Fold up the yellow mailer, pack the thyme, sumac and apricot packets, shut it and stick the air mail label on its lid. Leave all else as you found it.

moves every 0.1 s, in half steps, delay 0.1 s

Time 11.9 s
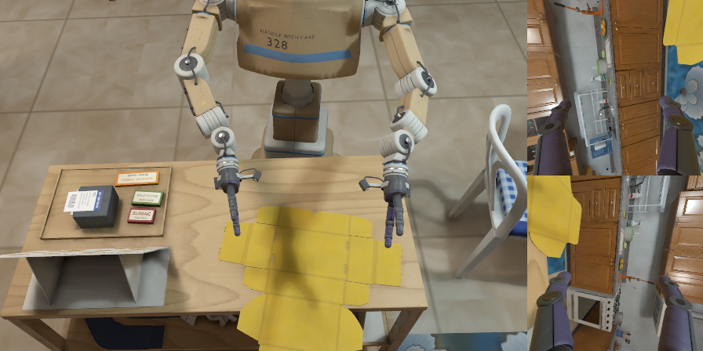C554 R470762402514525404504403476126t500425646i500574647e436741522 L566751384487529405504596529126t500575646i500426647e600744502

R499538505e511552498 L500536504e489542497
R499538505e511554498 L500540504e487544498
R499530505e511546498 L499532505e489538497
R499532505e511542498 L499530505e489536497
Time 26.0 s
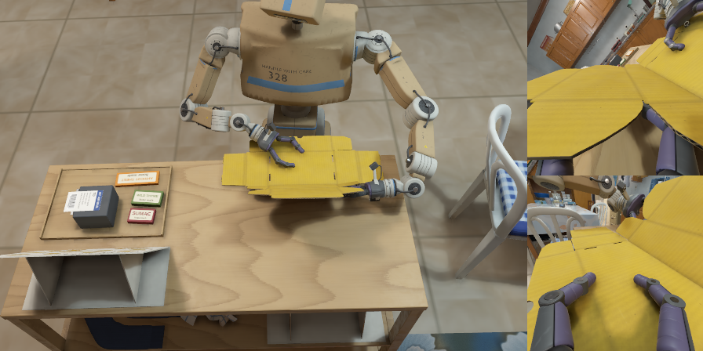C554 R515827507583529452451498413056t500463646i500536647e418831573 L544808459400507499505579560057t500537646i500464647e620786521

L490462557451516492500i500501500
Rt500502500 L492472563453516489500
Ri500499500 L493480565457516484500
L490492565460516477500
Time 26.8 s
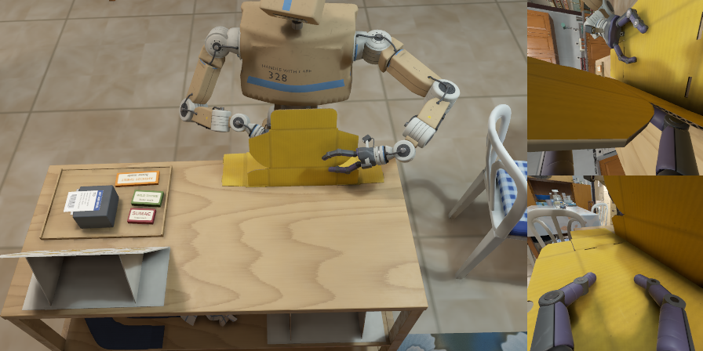C554 R515827508583529453451500413056t500464646i500536647e418831572 L541805484409540508540591498052t500533645i500464647e635775528

L488528545481506465500t500504500
Ri500498500 L492518529489502478500t500505501
L498504508
R499516503 L505488481503496498500t500506501
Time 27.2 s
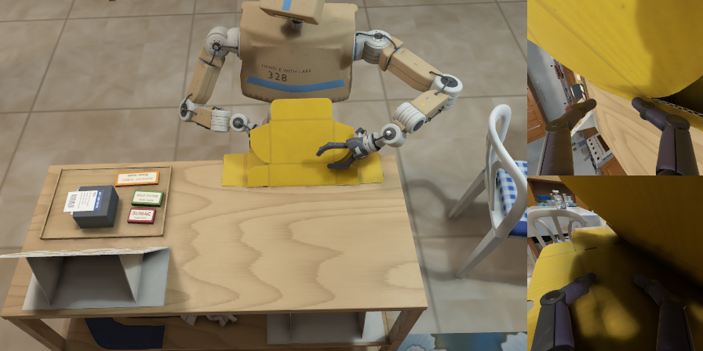C554 R515827508584529453451500413055t500464646i500536647e418831572 L539809489417556506555583488052t500532645i500464647e635772528

L510474459506492499500t500507501
L511472449507490500500e479474485
L514476447505488501500
Ri500498500 L519484446504490502500
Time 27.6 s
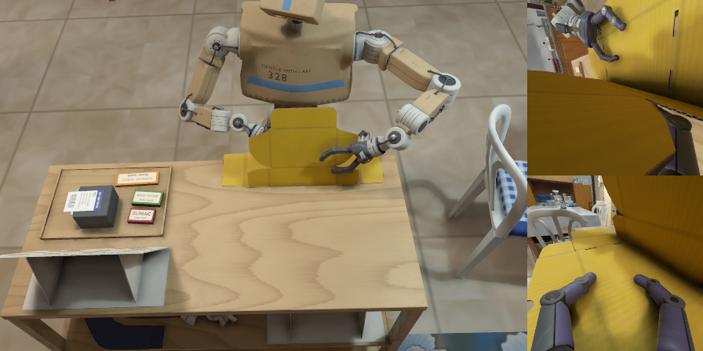C554 R515827508584529453451500413055t500464646i500536647e418831572 L542805479417556503555583496058t500539646i500464647e631767525

L524494448503492505500
L528502450502496508500t500498500
R496512505t500501500 L538508454501498509500t500497500
R483488518502500503500 L568508466499496505500
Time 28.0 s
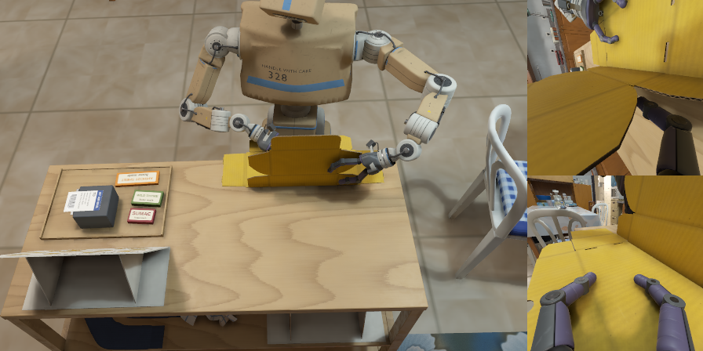C554 R515827508583529453451500413055t500464646i500536647e418831572 L549805467414551501551586500057t500538646i500464647e627766522

R462464534500498500500 L597504483498494497500
R446460554497494495500 L606494506499492487500
R434476568496490493500t500499500i500501500 L603486527501490478500
R430488573495488491500 L572480564503490470500
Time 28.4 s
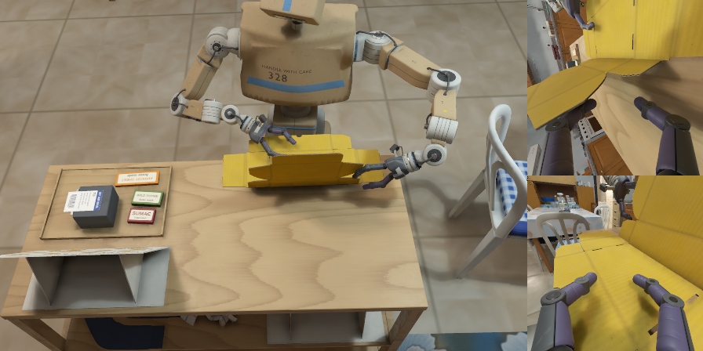C554 R506822516585528455453500412053t500465646i500534647e409827576 L568806465417555497555583502055t500536646i500464647e631763525

R432492574495486491500 L538480597503488466500e567478572
R444496581495486489500e439452596 L500490608502490468500e557490566
R457502587493484485500 L465500601503492475500
R475510590494484483500 L427510561504496484500
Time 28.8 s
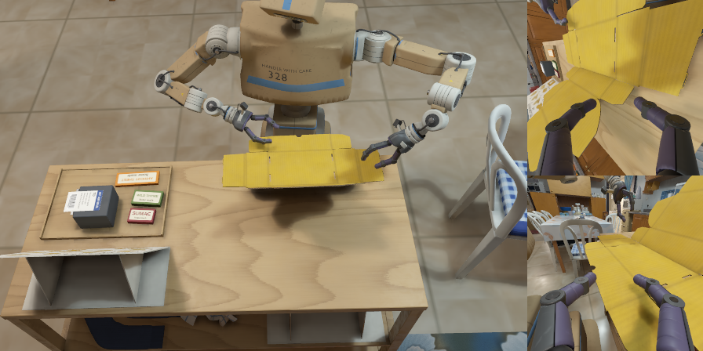C554 R493821533590520463462500408055t500464646i500535647e393817597 L574804485432573491572569508055t500536646i500464647e645759540

R494516590493486481500 L396512521503500489500
R522532571494490483500 L379514505503502489500
R549544543493492485500 L381512504501500490500
R568550515495496489500 L382518506502500492500e416486434
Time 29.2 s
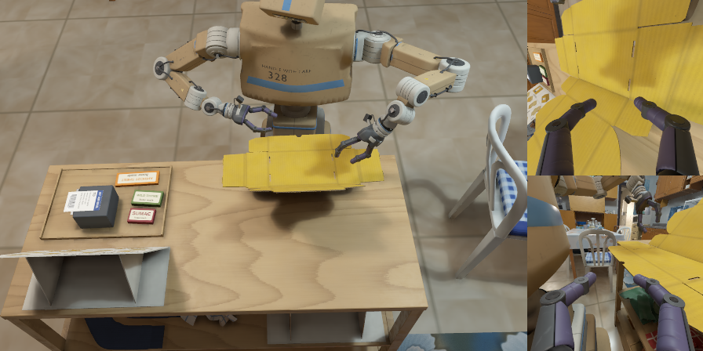C554 R497828550595505471471500404055t500464646i500535647e395817614 L549807490440580492579560511055t500536646i500464647e634757529

R575546489499498494500 L386522508500500493500e411486442
R572528461 L391534513
R561510442500498500500 L401544518
R535502458 L438532514
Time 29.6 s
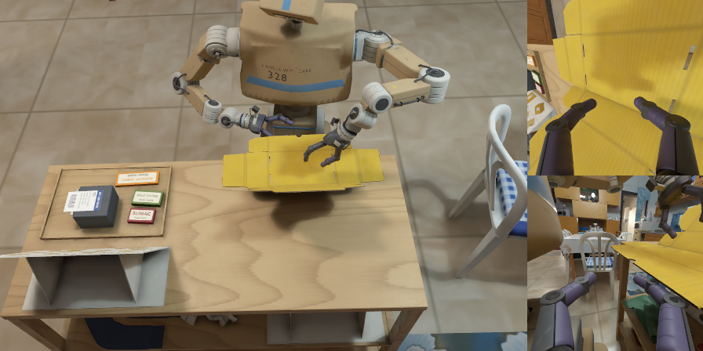C554 R512834543596501472472500404055t500464646i500535647e410831606 L526815492443582493581557511055t500536646i500464647e616757518

R510498485
hold
R501498502
L501498502500500500500
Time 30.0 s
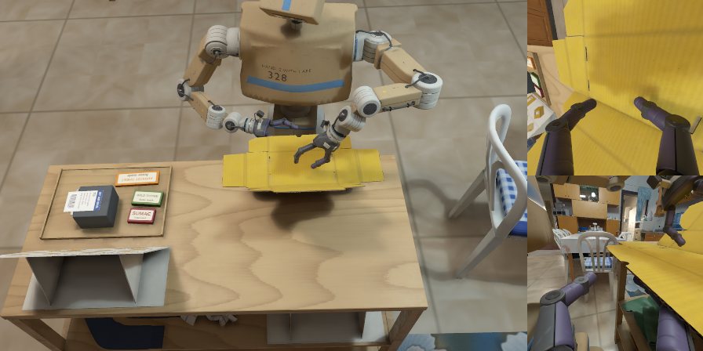C554 R513834541596502472472500404055t500464646i500535647e411832604 L523817493443582492581558511055t500536646i500464647e614758517

hold
R498496501 L500506504
R496496505500498500500 L501518506500498500500
R494496506 L500528507500496500500
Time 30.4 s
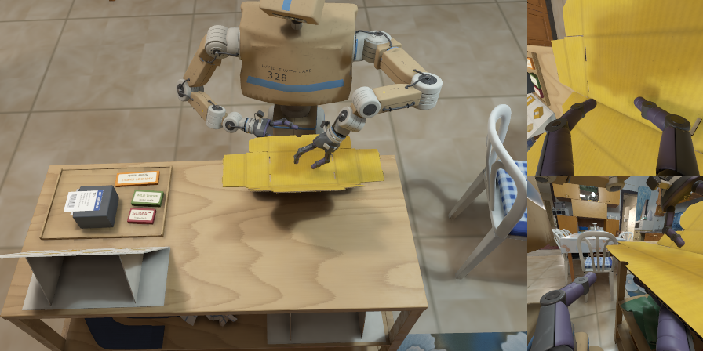C554 R513834541596502472472500404055t500464646i500535647e411832604 L523819493443582492581557511055t500536646i500464647e614760517

R493494504500496500500 L500528507500496500500
R495476503 L500522507
R499448498499498503500
R501430486502498508500 L498508504500500500500t500506501
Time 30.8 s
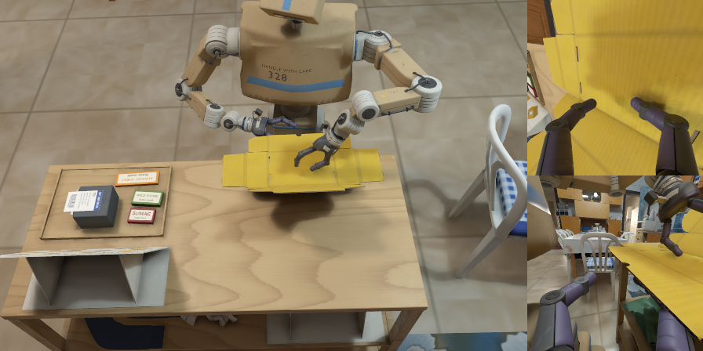C554 R512831541597502474474500403055t500464646i500535647e409831603 L523822494444582491581557513049t500530645i500464647e614762516

R500426469503498517500 Lt500509502
R503434454506496529500 Lt500512503
R503442440508494540500 Lt500516504
R502460433507494542500 Lt500518504
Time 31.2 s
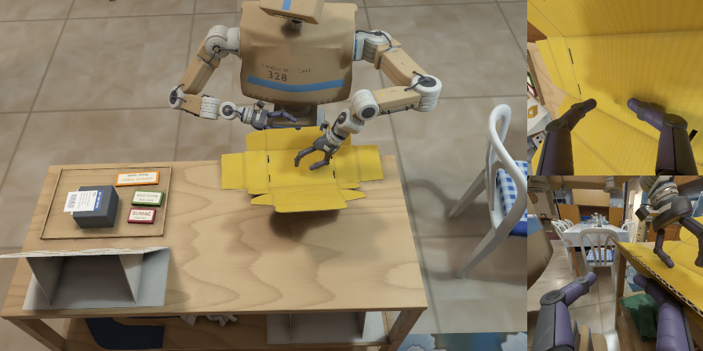C554 R512816532595523477476501403054t500464646i500534647e406825576 L523822493444582490581557512045t500525643i500464647e614761516

R503480435506496541500 Lt500521504
R502494438505496539500i500505500 Lt500521503
R502508442505494535500 Lt500520502
R501512455504494526500i500507500 Lt500520502
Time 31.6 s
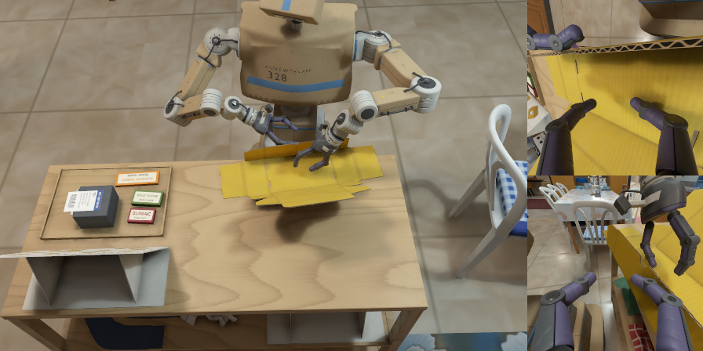C554 R512816519586548482480500402051t500464646i500531646e411810550 L523822493443582490581557512050t500531645i500464647e614762516

R498506478i500508500 Lt500521502
R493492516501502497500i500509500 Lt500522502
R485480560495506480500 Lt500523501
R466466572493504474500i500507500 Lt500523501
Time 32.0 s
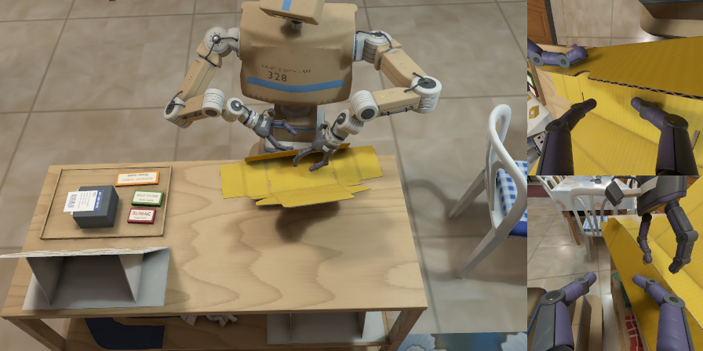C554 R511816520585549482479500402055t500464646i500535646e411808548 L522822493443582491581558512051t500532646i500464647e614762516

R441456552498498480500 Lt500524501
R425452522500492488500i500503500
R418450491499488494500i500499500 Lt500524500
R416464466500490496500i500496500
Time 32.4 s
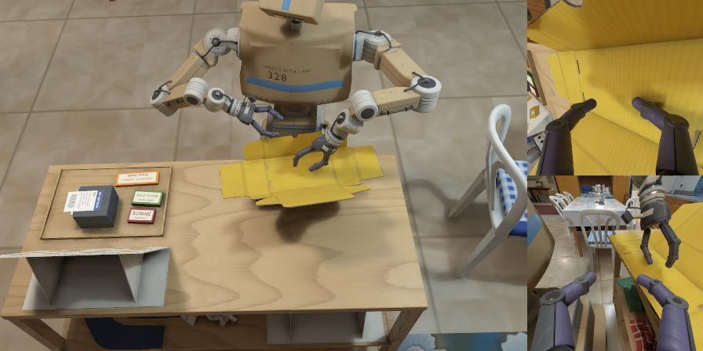C554 R495805528591537483482500402060t500464646i500540646e393805566 L522822493443582490581558512052t500533646i500464647e614762516

R415484449500492496500
R417498440499494494500i500497500
R418504438499496494500i500498500
R421510431500496493500
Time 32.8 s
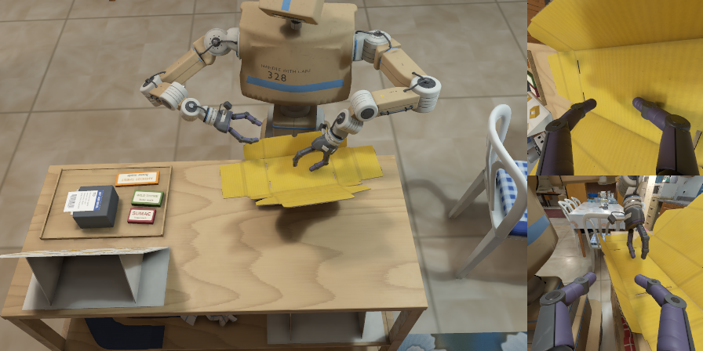C554 R476804515593534487487500401056t500464646i500536646e388799571 L522822493443582490581558512053t500534645i500464647e614762516

R428516427500496493500
R451526422499496494500
R480540416499496494500e532474429
R496550413499496494500e544466415
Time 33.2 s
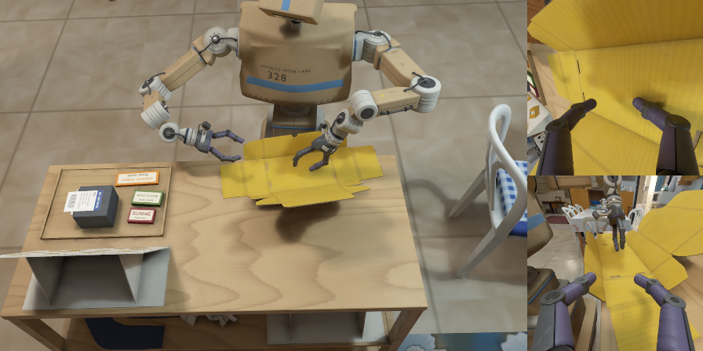C554 R465809501596528491490500400056t500464646i500536646e390796564 L522822493443582490581558512053t500534645i500464647e614762516

R502552415499496494500e561456407
R503542428e564454412
R499520461e541470452
Re512490486
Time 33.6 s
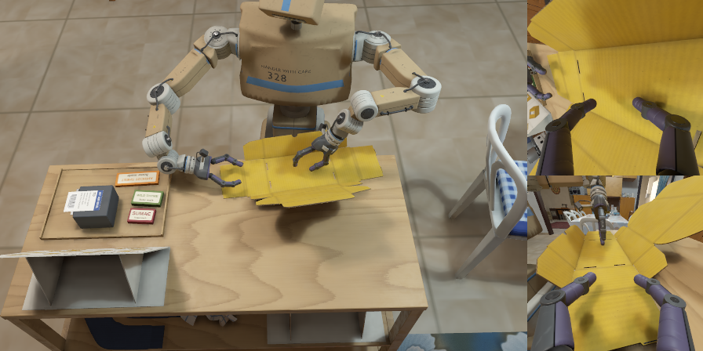C554 R465819484597523494493501400056t500464646i500536646e401787546 L522822493443582491581558512053t500534645i500464647e614762516

hold
R504500502
R507504496500498500500 Lt500522501
R509514473502494499500e558468449
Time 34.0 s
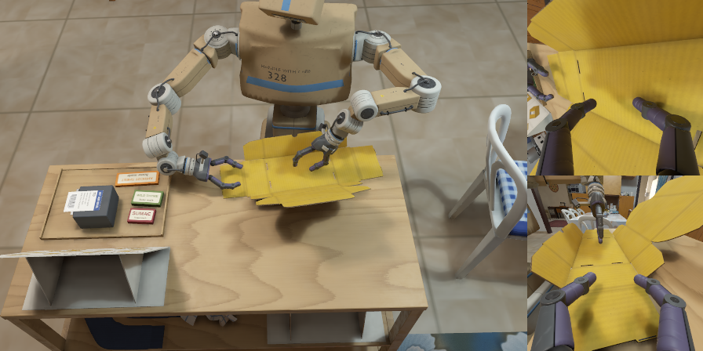C554 R465820483597524494494500400056t500464646i500536646e404786543 L522822493443582490581558512053t500534645i500464647e614762516

R509522453500492500500e589468434
R506522447498490501500e604500444
R512520455498490501500e609538460
R518514475497492502500e582556481
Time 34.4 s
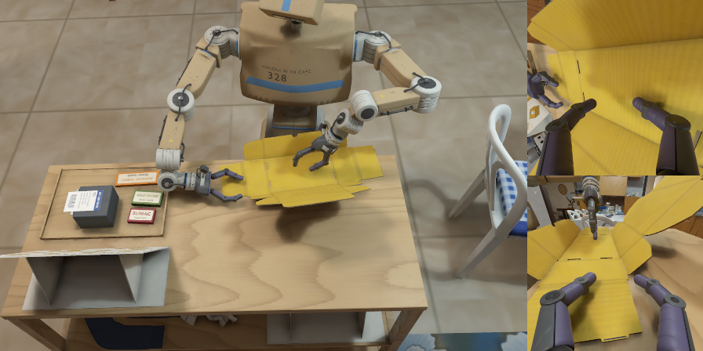C554 R466825472597524501501501400056t500464646i500536646e424785531 L522822493443582491581558512053t500534645i500464647e614762516

R512508493498496501500e543540497
hold
R503498505 Lt500521501
hold
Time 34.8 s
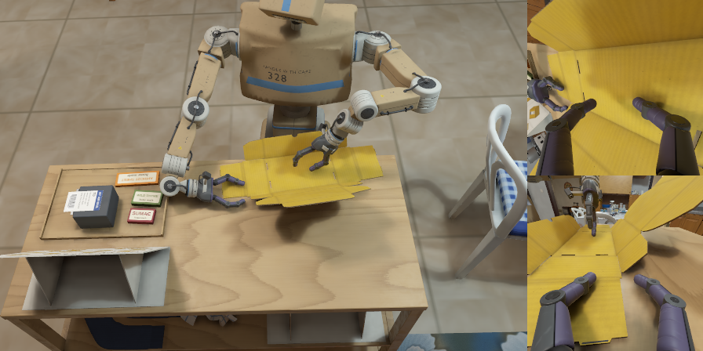C554 R467826471597524503503500400056t500464646i500536646e429790530 L522822493443582491581558512053t500534645i500464647e614762516

hold
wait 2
R515494498499510503500e485474498
R525496494500518507500e467456499
R526498496499518510500e461468505
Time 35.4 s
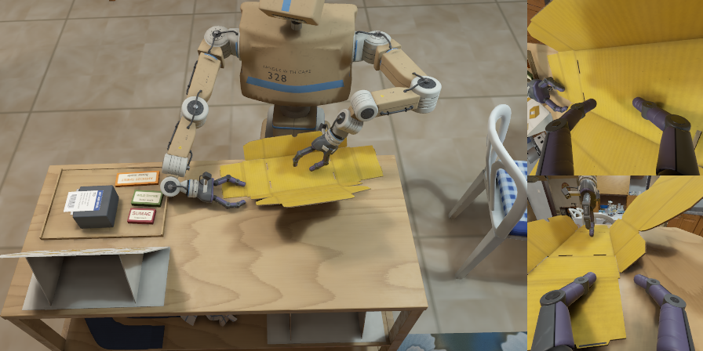C554 R469826469597525498498500400056t500464646i500536646e425785530 L522822493443582491581558512053t500534645i500464647e614762516

R536498502501514509500
R560496510
R561490524501500502500
R534476540500496496500
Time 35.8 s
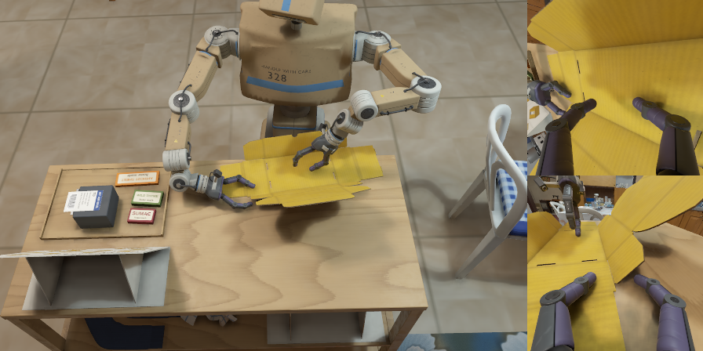C554 R479826469595529490490500401056t500464646i500536646e420785533 L522822493443582491581558512053t500534645i500464647e614762516

R508466549499492491500
R506464552499488494500
R520464549501486497500
R537466541502486499500i500498500 Lt500520501
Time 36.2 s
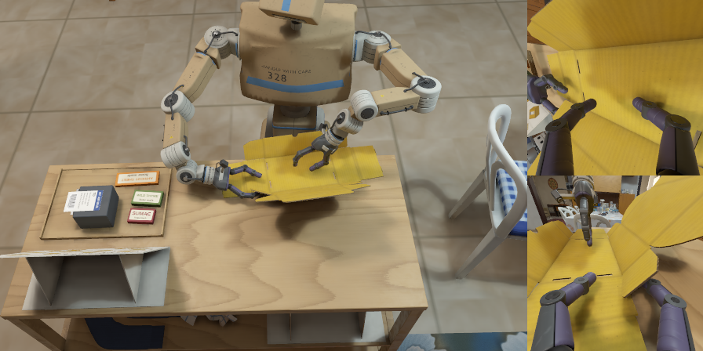C554 R481820479597525496496499400057t500464646i500537647e413789537 L522822493443582491581557512053t500534645i500464647e614762516

R548472529
R553484517499502498500i500497500
R554494507499512498500
R552500501500516500500
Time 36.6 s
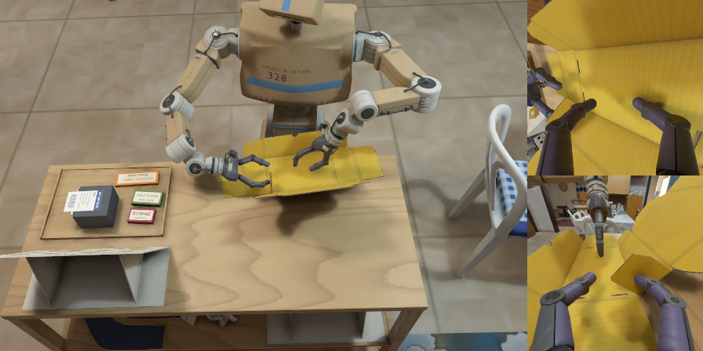C554 R491816483597525498498500400056t500464646i500536647e413796540 L522822493443582491581558512053t500534645i500464647e614762516

R549506496500518500500
R546512491499520498500
R544520487499522498500
R539524483500524500500
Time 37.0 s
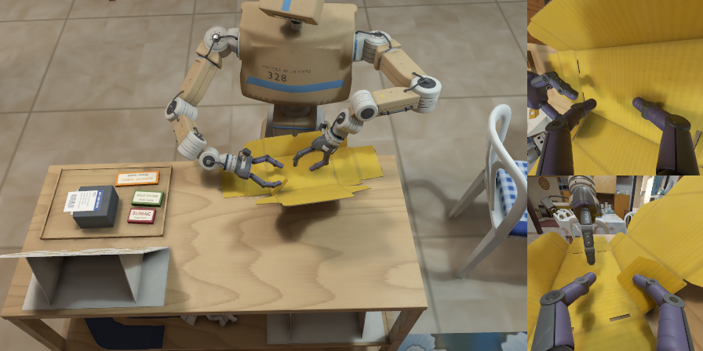C554 R500818482596525486486500401054t500464646i500534646e414804543 L522822493443582491581557512053t500534645i500464647e614762516

R529522487500520500500
Ri500502501
R504502500500504500500
Lt500520501
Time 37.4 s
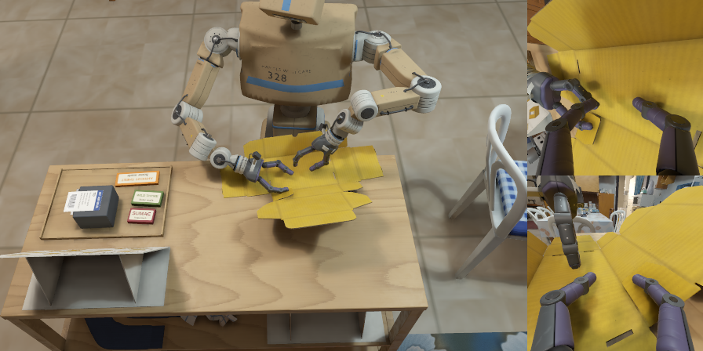C554 R506822478593524474473499404054t500464646i500534647e417811546 L522822493443582491581558512053t500534645i500464647e614762516

Ri500502500
hold
Ri500503500
R504498502
Ri500503500
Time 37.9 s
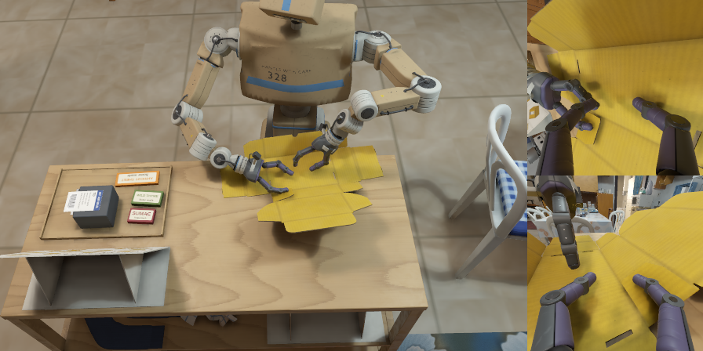C554 R506822478593524473473499404054t500464646i500535647e417811546 L522822493443582491581558512053t500534645i500464647e614762516

hold
Lt500519501
Ri500503500
R498496504500498500500
R472482515500482500500
R441468526500466500500
